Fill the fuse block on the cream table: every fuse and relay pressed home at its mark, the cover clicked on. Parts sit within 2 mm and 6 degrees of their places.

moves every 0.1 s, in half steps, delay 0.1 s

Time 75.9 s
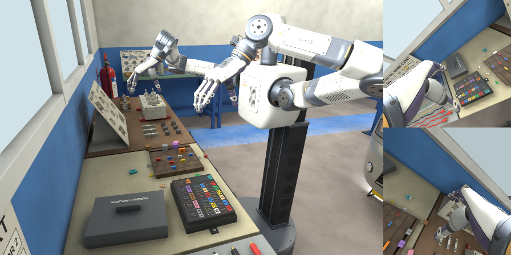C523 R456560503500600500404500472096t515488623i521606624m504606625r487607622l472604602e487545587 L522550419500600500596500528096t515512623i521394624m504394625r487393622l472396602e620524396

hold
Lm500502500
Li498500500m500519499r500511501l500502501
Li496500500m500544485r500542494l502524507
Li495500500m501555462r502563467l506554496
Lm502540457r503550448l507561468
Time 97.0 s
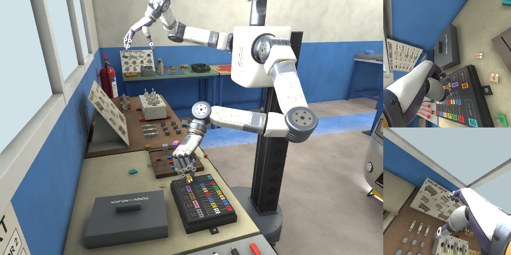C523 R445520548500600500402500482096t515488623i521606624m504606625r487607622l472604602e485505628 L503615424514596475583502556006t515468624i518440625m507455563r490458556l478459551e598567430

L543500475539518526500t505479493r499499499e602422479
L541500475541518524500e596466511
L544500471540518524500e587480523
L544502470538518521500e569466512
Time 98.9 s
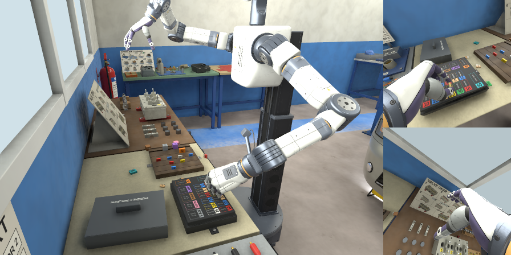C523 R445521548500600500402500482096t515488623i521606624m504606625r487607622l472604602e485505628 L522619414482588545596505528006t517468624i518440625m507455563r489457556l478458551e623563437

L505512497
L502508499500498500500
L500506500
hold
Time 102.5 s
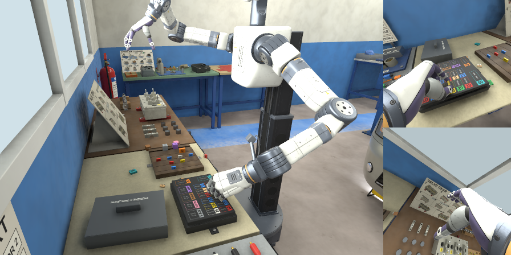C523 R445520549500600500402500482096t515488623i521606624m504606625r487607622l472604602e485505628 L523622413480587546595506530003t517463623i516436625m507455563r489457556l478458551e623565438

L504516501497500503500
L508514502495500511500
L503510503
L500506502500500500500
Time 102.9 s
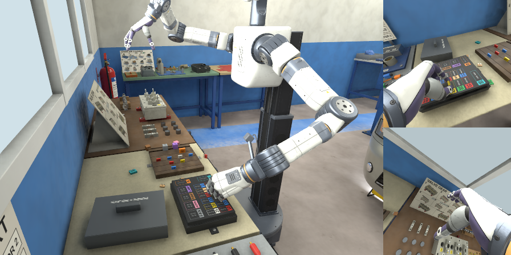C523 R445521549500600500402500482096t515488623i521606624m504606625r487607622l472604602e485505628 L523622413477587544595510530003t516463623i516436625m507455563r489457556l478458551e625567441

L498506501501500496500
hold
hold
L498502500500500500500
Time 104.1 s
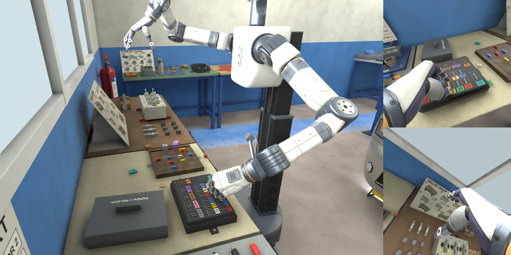C523 R445520548500600500402500482096t515488623i521606624m504606625r487607622l472604602e485505628 L523621413478587545595508531003t515464623i516437625m507455563r489457556l478458551e625566440

hold
hold
hold
hold
Lt501481492i505529488
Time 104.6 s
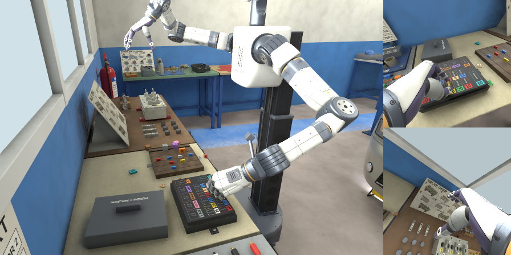C523 R445521548500600500402500482096t515488623i521606624m504606625r487607622l472604602e485505628 L523621414478587545595509531003t514464623i516437625m507455563r489457556l478458551e625566440

Lt500498499i500503499
Lt500501500i500497500
Lt500501499i500495500
hold
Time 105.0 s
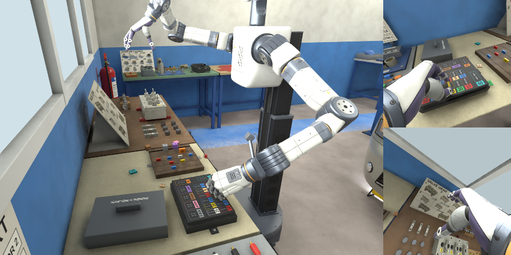C523 R445521548500600500402500482096t515488623i521606624m504606625r487607622l472604602e485505628 L523621413478587545595509531007t515467623i515435625m507455563r489457556l478458551e625566440

Lt500501500
L498494500499500498500t500503500i500499500m500500501r500500501
L500480500493500494500t500505501i500500501m500501505r500501502l500501501
L500470500480500489500m500501506r500502506l501502505
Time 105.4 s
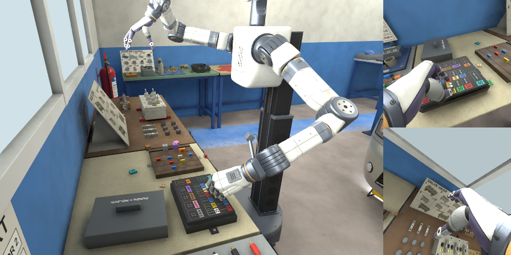C523 R445521548500600500402500482096t515488623i521606624m504606625r487607622l472604602e485505628 L523620413479587544595508530010t514469623i515433625m507455563r490457556l478459551e625565439

L499474504462500480500t501504501m499500506r500501504
L495480503451500474500m499499504r501503504
L492488500449502473500m500500502r501502504l501501503
L493494496458502480500m500500502
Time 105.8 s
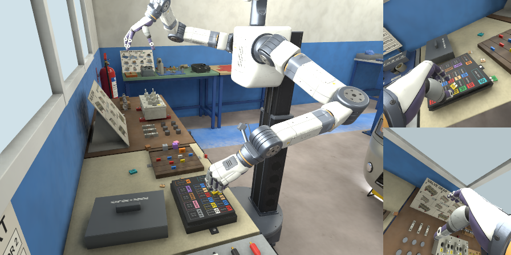C523 R445520548500600500402500482096t515488623i521606624m504606625r487607622l472604602e485505628 L523616413492598518596502529014t515473624i515433626m506455570r490460562l479461556e627552432

L495498495472500487500m500500502r500500502l500500502
L499500496485500494500m500500502r500499501l500500502
Lm500500502
Lr499499501
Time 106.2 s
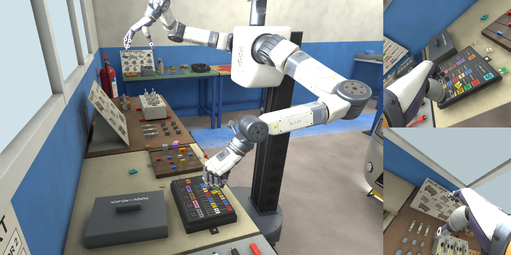C523 R445521548500600500402500482096t515488623i521606624m504606625r487607622l472604602e485505628 L523615411500600500596500528014t515474624i515433626m506456572r491460565l479461559e626551431

Lm500501501
Lm500501501
hold
hold
L503498505500480500500t500503500i500497499
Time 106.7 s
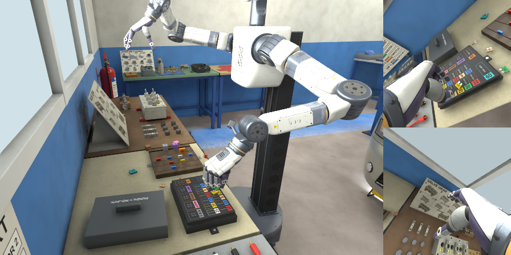C523 R445521548500600500402500482096t515488623i521606624m504606625r487607622l472604602e485505628 L523615411500600500596500528014t515474624i515433626m506457574r490460566l479461559e626551431

L504496507500458500500
L506496510500450500500
L504498509500454500500
L502500507500468500500
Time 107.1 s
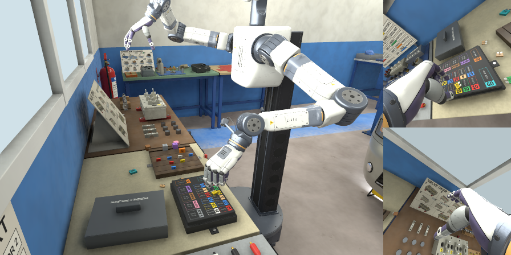C523 R445521548500600500402500482096t515488623i521606624m504606625r487607622l472604602e485505628 L524615413500600500583500556018t515476624i516430625m506457574r490460566l479461559e626560436

L501500502500484500500
hold
L500500500
hold
hold
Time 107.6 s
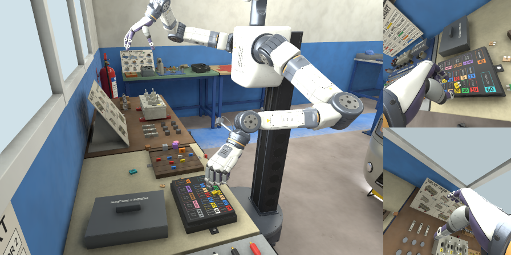C523 R445521548500600500402500482096t515488623i521606624m504606625r487607622l472604602e485505628 L524615413500600500579500562018t515476624i516430625m506457574r490460566l479461559e626562438

hold
L498502501
L497506503
L497508505
L496510507
L494510507
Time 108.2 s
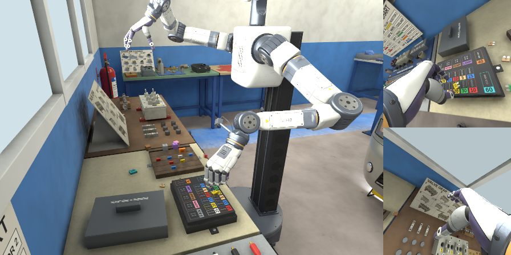C523 R445521548500600500402500482096t515488623i521606624m504606625r487607622l472604602e485505628 L523616414500600500579500562018t515476624i516430625m506457574r490460566l479461559e625563438

L495510505
L495510505
L497510505
L497510503
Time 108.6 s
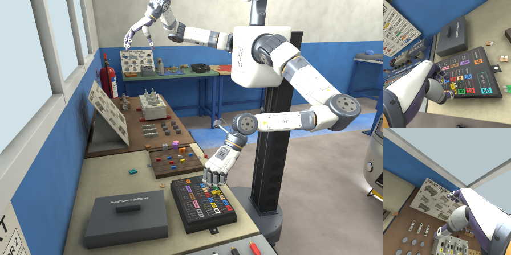C523 R445521548500600500402500482096t515488623i521606624m504606625r487607622l472604602e485505628 L522618415500600500579500562018t515476624i516430625m506457574r490460566l479461559e624564438

L498512501499500498500
L500512502
L500510500
L500510500
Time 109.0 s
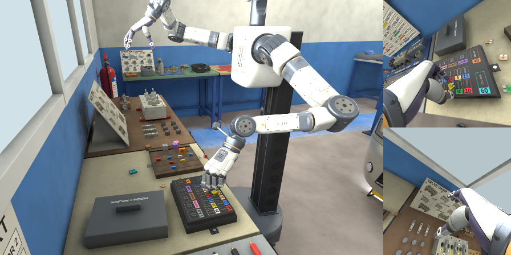C523 R445521548500600500402500482096t515488623i521606624m504606625r487607622l472604602e485505628 L522620416501600500579500562018t515476624i516430625m506457574r490460566l479461559e624565438

L500508500
L500508502
L500508500
L500508500
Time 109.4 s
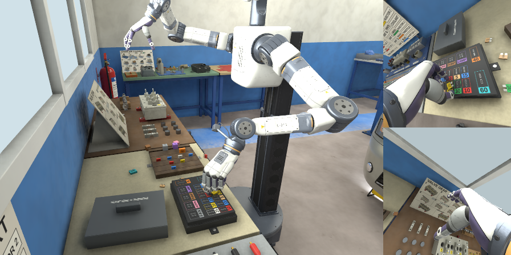C523 R445521548500600500402500482096t515488623i521606624m504606625r487607622l472604602e485505628 L522622416501600500579500562018t515476624i516431625m506457574r490460566l479461559e624566439

L500500500
Li499499501
hold
hold
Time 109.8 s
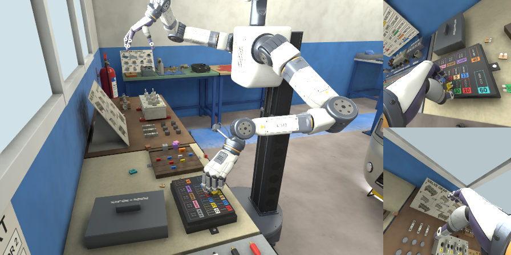C523 R445521548500600500402500482096t515488623i521606624m504606625r487607622l472604602e485505628 L522622416501600500579500562018t515476624i515431625m506457574r490460566l479461559e624566439

hold
hold
L500500498502500500500
hold
hold
